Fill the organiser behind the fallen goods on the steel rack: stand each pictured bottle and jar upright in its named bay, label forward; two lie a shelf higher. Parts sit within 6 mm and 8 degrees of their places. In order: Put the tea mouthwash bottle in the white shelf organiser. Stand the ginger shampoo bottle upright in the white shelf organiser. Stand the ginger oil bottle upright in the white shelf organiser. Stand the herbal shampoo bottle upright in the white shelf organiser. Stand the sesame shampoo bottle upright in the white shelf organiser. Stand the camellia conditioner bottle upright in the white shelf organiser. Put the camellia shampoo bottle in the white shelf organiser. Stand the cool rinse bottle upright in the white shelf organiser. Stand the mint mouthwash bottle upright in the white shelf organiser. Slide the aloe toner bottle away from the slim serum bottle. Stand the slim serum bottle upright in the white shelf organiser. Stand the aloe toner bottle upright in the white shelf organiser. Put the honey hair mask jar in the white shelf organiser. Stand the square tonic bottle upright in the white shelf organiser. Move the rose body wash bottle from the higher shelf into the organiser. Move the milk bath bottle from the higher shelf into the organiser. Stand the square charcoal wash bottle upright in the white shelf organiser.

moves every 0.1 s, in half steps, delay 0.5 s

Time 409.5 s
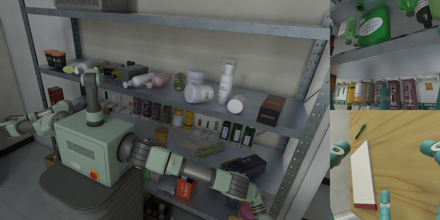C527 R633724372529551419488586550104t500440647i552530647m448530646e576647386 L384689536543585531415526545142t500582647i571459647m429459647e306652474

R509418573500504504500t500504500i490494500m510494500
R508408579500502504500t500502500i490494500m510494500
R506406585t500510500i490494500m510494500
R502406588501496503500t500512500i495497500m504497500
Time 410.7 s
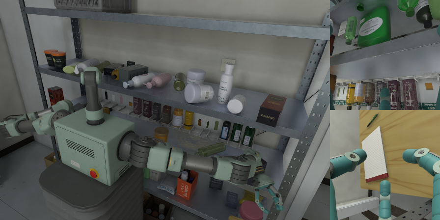C527 R636692404528554420483584551056t500463647i531518647m469518647e579638397 L384689536543585531415526545142t500582647i571459647m429459647e306651473

R495458617499482497500e484482600
R489462619502482496500e480478596
R480470620503482497500e476482598
R472478618504484500500
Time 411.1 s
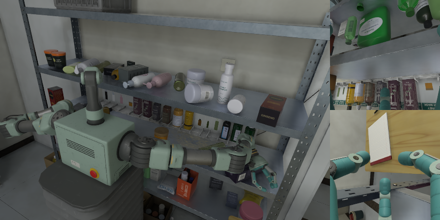C527 R637681424536553423479585548046t500467646i527515646m474515646e579635410 L384689536543585531415526545142t500582647i571459647m429459647e306651473

R462488616507488503500
R454500611513492505500
R443518604518496510500
R437530593522500514500
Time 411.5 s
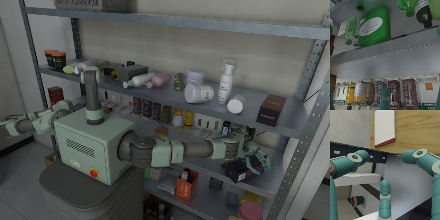C527 R637674446546552427475586545052t500466647i530517647m470517646e577632426 L384689536543585531415526545142t500582647i571459647m429459647e306651473

R435544579525504517500
R439550563527508518500
R453544541524508516500
R468530524519508512500
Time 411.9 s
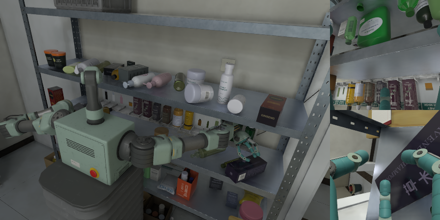C527 R629674470549558435470582549052t500466647i530517647m470517646e569631446 L384689536543585530415527545142t500582647i571459647m429459647e306651473

R484514508
R493504501
hold
hold
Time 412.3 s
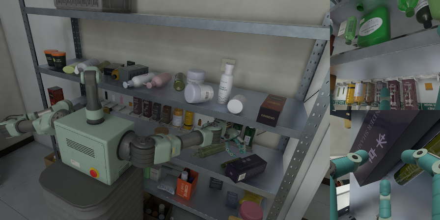C527 R619682483541570442464571561052t500466647i530517647m470517646e565632452 L384689536543585530415527545142t500582647i571459647m429459647e306651473

hold
hold
R499496493
hold
hold
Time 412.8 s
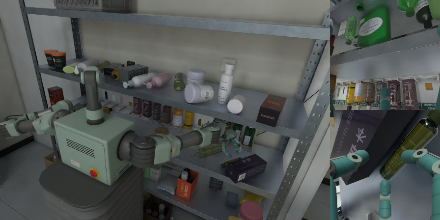C527 R616685485537575445463566566052t500466647i530517647m470517646e564633454 L384689536543585530415527545142t500582647i571459647m429459647e306651473

R499498493
hold
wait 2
R494504498501500503500
R491514501505502504500
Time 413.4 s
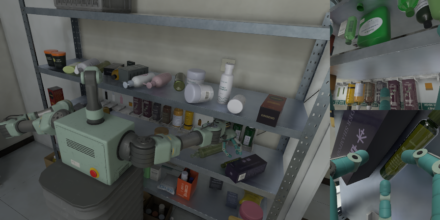C527 R616685485537575445463566566052t500466647i530517647m470517646e564633453 L384689536543585531415527545142t500582647i571459647m429459647e306651473

R483530504510506508500
R480542502514510512500
R480548496515512515500
R488544488514512512500
R495532485510508508500
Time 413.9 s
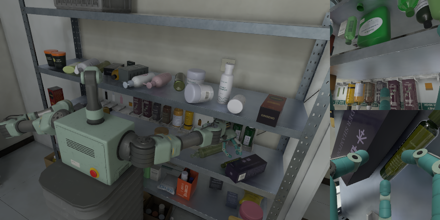C527 R616685485536576446463565566052t500466647i530517647m470517646e565634453 L384689536543585531415527545142t500582647i571459647m429459647e306651473

R500518489
R499508493
hold
hold
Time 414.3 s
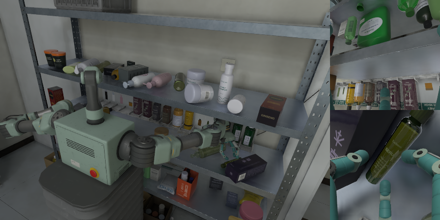C527 R612693486527582450463557573052t500466647i530517647m470517646e565637452 L384689536543585530415527545142t500582647i571459647m429459647e306651473

hold
Rm500500501
Rt500504500i497498500m503498501
Rt500512500i490494500m510494500
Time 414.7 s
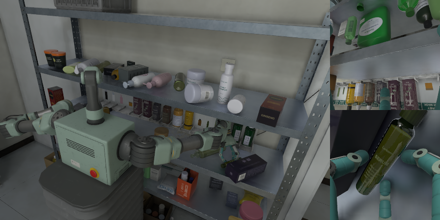C527 R612697484524584452463554576052t500466647i530517646m470517646e566638451 L384689536543585531415527545142t500582647i571459647m429459647e306651473

R500498496t500512500m511494500
Rt500502499i498499499m503499499
Rt500503497i496498497m504497497
Rt500504497i496497497m504497497
Rt500508498i494495498m506495498
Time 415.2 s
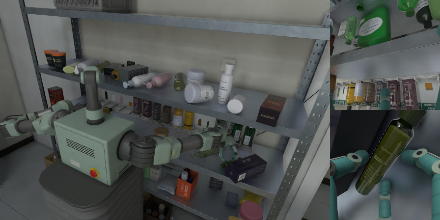C527 R612697485524584452463554576051t500467647i529517646m471517647e566638451 L384689536543585530415527545142t500582647i571459647m429459647e306651473

Ri495496499
R499498497502500501500
hold
hold
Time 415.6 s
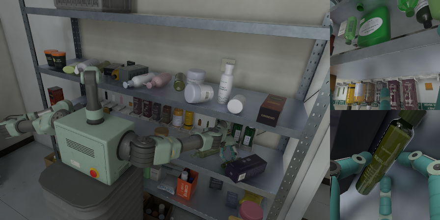C527 R612697484524584452463554576039t500471647i523514646m477514646e566638451 L384689536543585531415527545142t500582647i571459647m429459647e306651473

R499496497
R496496500
R494494504
R492492510
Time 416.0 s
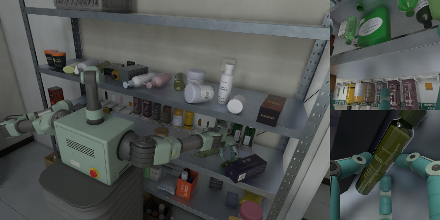C527 R612697485524584452463554576034t500472647i520513645m480513646e566638451 L384689536543585531415527545142t500582647i571459647m429459647e306651473

R490492513
R489494517t500508497i497494498m504494497
R489496517t500509497i496493498m506493497
R489498515t500510497i495493497
R492500510t500511497i494492497m507492497
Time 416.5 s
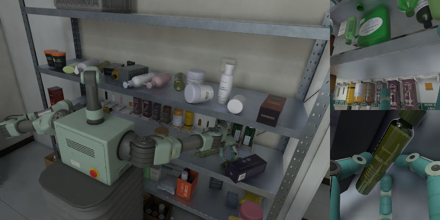C527 R612697485524585452463553576033t500473647i519513645m481513646e565638451 L384689536543585530415527545142t500582647i571459647m429459647e306651473

R494502504
hold
Rt500511496i497493497m503492497
hold
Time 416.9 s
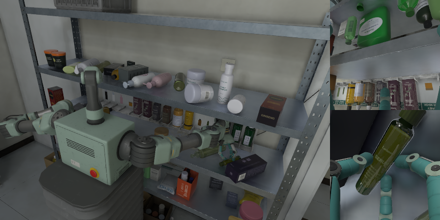C527 R610696488523585452463553576032t500473647i519513645m481513645e563638455 L384689536543585531415527545142t500582647i571459647m429459647e306651473

hold
Rt500506498i499496499m501496499
Rt500501500i500500501m500500501
Rt500499500i501501500m499501500
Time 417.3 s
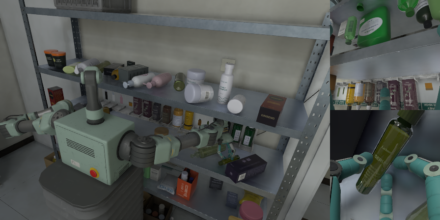C527 R609697490524585452463553576029t500473647i516512645m484512645e561638457 L384689536543585531415527545142t500582647i571459647m429459647e306651473

Rt500498500i503502500m497502500
Rt500497500i504502500m496502500
Rt500493499i509504501m490505501
Rt500488498i513506501m486506501
Rt500491499i512505501m488505501
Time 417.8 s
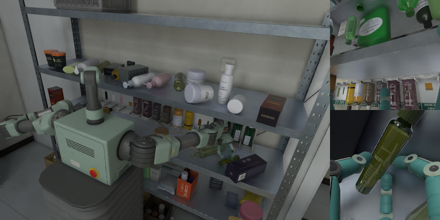C527 R609697490524585452463553576030t500471648i517512645m484512645e561638457 L384689536543585530415527545142t500582647i571459647m429459647e306651473

Rt500497500m492503501
Ri505502501m494502501
Rt500502500
Rm496502501
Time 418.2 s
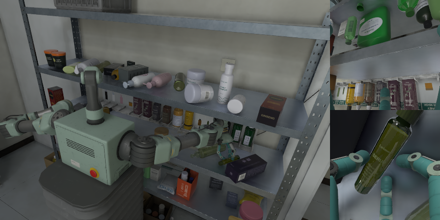C527 R609697491524585452463553576048t500463647i525516646m475517646e561638457 L384689536543585530415527545142t500582647i571459647m429459647e306651473

Ri502501500m496502500
Ri503501500
hold
hold
Rt500501500i499500500m501500500
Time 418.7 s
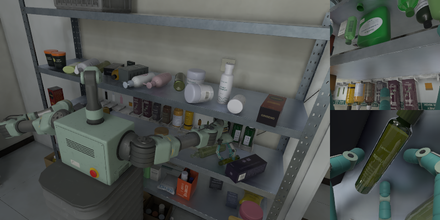C527 R609697490524585452463553576061t500461646i533519646m466519647e561638457 L384689536543585530415527545142t500582647i571459647m429459647e306651473

R500496496504500502500t500505499i494497499m506497499
R500494496508500506500t500508498i489495498m511495498
R500492494512500507500t500509498i488494497m512494497
R499488493518498510500t500508499i490495498m510495498
R498488490520498508500t500496502i506503502m495503502
R496488490522500509500
R494490489523500512500
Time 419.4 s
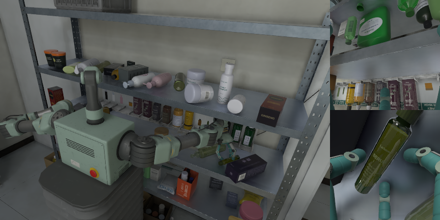C527 R609697491523585453463552577057t500464646i531518646m468518646e561638457 L384689536543585530415527545142t500582647i571459647m429459647e306651473

R493492486523500512500
R489496485523500512500
R487500484521500511500
R484504482521500511500
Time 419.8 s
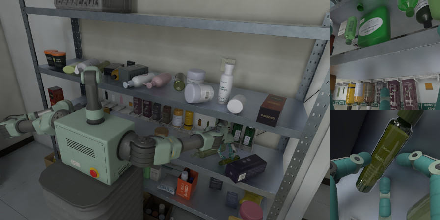C527 R609696490519591463459542581044t500468646i525515645m474515645e566637450 L384689536543585531415527545142t500582647i571459647m429459647e306651473

R484508482520500510500
R486510481518500510500
R489508485512500507500
R491504490
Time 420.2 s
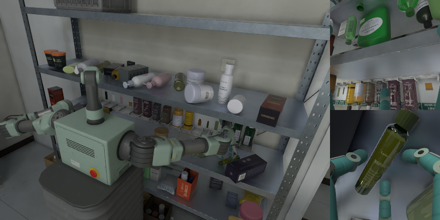C527 R608695489512596476457527586055t500464647i531518646m469518646e572636439 L384689536543585530415527545142t500582647i571459647m429459647e306651473

R493502495504500502500
R497498497502500501500
hold
hold
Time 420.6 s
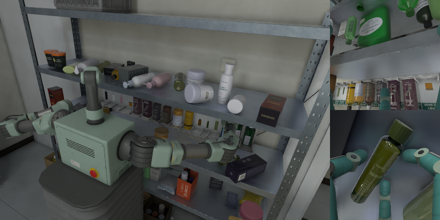C527 R605697486507599488456514589055t500464647i531518646m469518646e575637428 L384689536543585531415527545142t500582647i571459647m429459647e306651473

hold
hold
R500498500
hold
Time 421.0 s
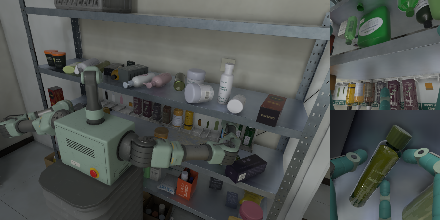C527 R604698485505599490456512589055t500464647i531518646m469518646e576638425 L384689536543585530415527545142t500582647i571459647m429459647e306651473

hold
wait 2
Rt500509500i493496500m507496500
Rt500512500i490494500m510494500
Rt500511500i490494500m510494500
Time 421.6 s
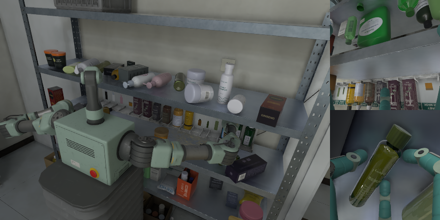C527 R604698486505599490455511589055t500464647i531518646m469518646e576638425 L384689536543585531415527545142t500582647i571459647m429459647e306651473

Rt500501499i498499499m502499499
Rt500504497i496496497m504497497
Rt500508495i493494495m507494495
Rm506494497
Rt500511497i493493497m507494498
Rm506494498
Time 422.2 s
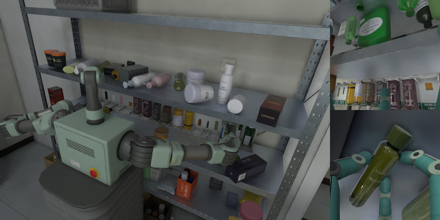C527 R604697486505599490456511589042t500471648i525515647m475515647e576638426 L384689536543585531415527545142t500582647i571459647m429459647e306651473

Ri495493498m505493498
Rt500509497i492494497m507494497
hold
R501494498
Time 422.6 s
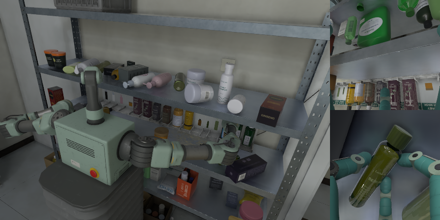C527 R604698486505599490456511589039t500471646i522514645m478514645e576638426 L384689536543585531415527545142t500582647i571459647m429459647e306651473

R499492497
R499486502501496498500
R498482506499492497500
R499480508498490495500
R499484508498490495500
R498488506
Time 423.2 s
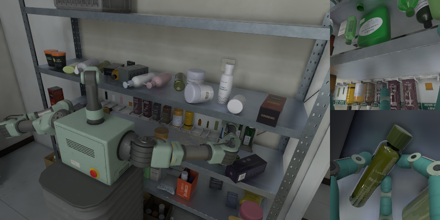C527 R604698486505599490456511589036t500471646i520514645m479514645e576638426 L384689536543585531415527545142t500582647i571459647m429459647e306651473

hold
R498496499500498500500
hold
hold
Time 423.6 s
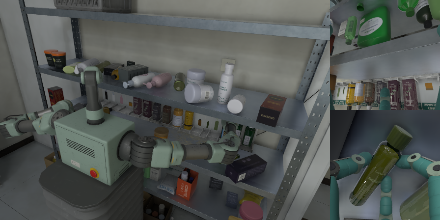C527 R604695487507599490452513587036t500471646i520514645m480514645e576637426 L384689536543585531415527545142t500582647i571459647m429459647e306651473

hold
R502494501499494497500
R505490504496486494500
R511482509493472486500
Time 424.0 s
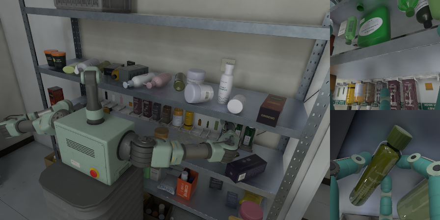C527 R604694488509599489450514586035t500471646i520514645m480514645e576637427 L384689536543585531415527545142t500582647i571459647m429459647e306651473

R519474512491456481500
R525468517487444475500
R527466518483438473500e495492517
R526466522481438473500t500510497i496493498e494494519
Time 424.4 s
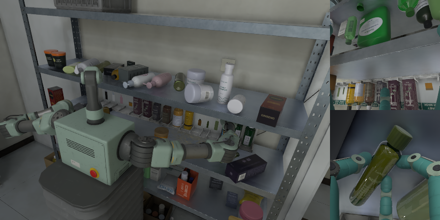C527 R605694488510599489448515584035t500471646i520514645m480514645e576637427 L384689536543585531415527545142t500582647i571459647m429459647e306651473

R523464523479436472500e496494516
R520464526477438471500
R516464528477438471500i495494498
R511466531476438470500
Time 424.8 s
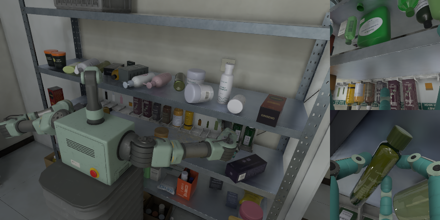C527 R609690491525596487430527566035t500471646i520514645m480514645e575636430 L384689536543585531415527545142t500582647i571459647m429459647e306651473

R505466535474438470500
R499468539472440469500
R494470541472442469500
R487474542473442467500
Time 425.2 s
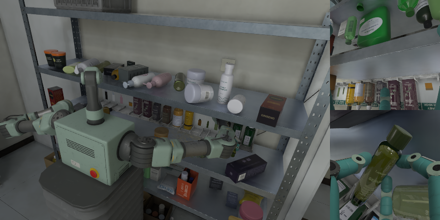C527 R614684495546588488417547530035t500471647i520514645m480514645e575635432 L384689536543585531415527545142t500582647i571459647m429459647e306651473

R481476544471442466500
R474478546469444465500
R470480546470446464500
R465482546470446464500
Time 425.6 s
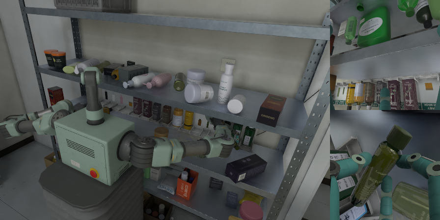C527 R615678503564576496424564489035t500471647i520514645m481514645e574635434 L384689536543585531415527545142t500582647i571459647m429459647e306651473

R459484546468446463500
R455482546469448461500
R448482546469450459500
R445482544468450456500
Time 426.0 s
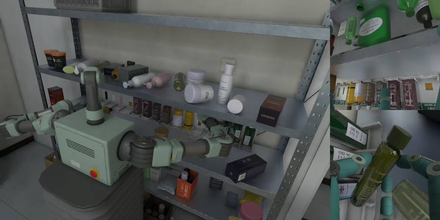C527 R612673513580559510453572449035t500471647i520514645m481515645e573636436 L384689536543585531415527545142t500582647i571459647m429459647e306651473

R438484544468452456500e492492518
R438484539469454459500
R442484536474458463500
R455488525480470470500
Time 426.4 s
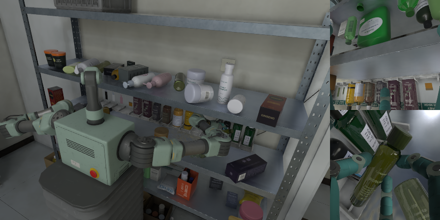C527 R605671521586545525486567427035t500472647i520514645m481515645e572637438 L384689536543585530415527545142t500582647i571459647m429459647e306651473

R470492516487480479500
R484494506
hold
hold
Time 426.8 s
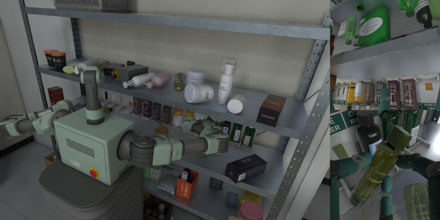C527 R594668530585529544525550417035t500471647i520514645m480515645e571636440 L384689536543585530415527545142t500582647i571459647m429459647e306651473

hold
hold
hold
R502498494
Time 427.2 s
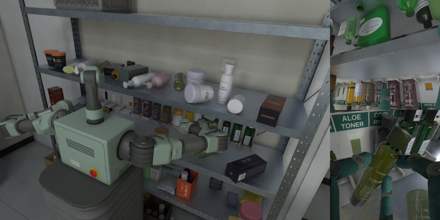C527 R589667533583523552541539418035t500471647i520514645m480515645e571635442 L384689536543585530415527545142t500582647i571459647m429459647e306651473

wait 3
R503498503499494497500
R503498514497486492500
R504498532492472482500
R501502548489460469500
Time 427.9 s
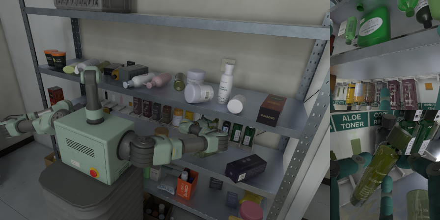C527 R589667533583523552540540418035t500471647i520514645m480515645e571635441 L384689536543585530415527545142t500582647i571459647m429459647e306651473

R497512568486452460500
R489520582487452453500
R485526593489460454500
R487528594491470459500
R495524585494482472500
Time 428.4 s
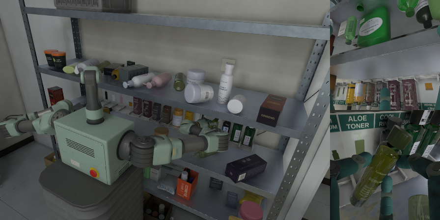C527 R590667536579520557549536420035t500471647i520514645m480515645e571634441 L384689536543585530415527545142t500582647i571459647m429459647e306651473

R506516570496490483500
R511508546
R511502526
hold
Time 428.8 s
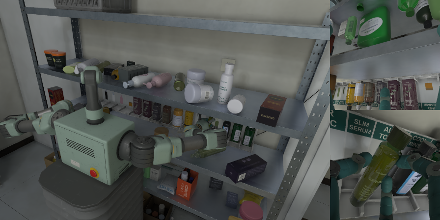C527 R588670551564506576575513435035t500471647i520514645m481514645e569634446 L384689536543585531415527545142t500582647i571459647m429459647e306651473

hold
hold
R501498498
hold
